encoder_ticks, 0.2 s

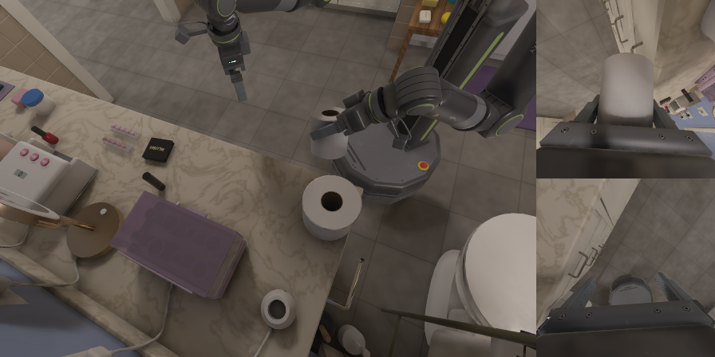R joints 59 -13 58 -6 -115 28, 631 -19 961, 2 -8 -100, -13 -99 7, 110. L joints 2 11 127 33 -84 124, 479 184 909, 59 -42 -69, 79 45 41, 81. Torso joints 736. Camera 675 502 1432, -3 -43 -90, -93 35 -13
2724,1899,2711,1985,740,2369,110,2069,2172,3488,2421,1089,3464,81,736

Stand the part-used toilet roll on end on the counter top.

2723,1899,2711,1985,740,2370,110,2145,2164,3435,2429,1119,3553,80,736
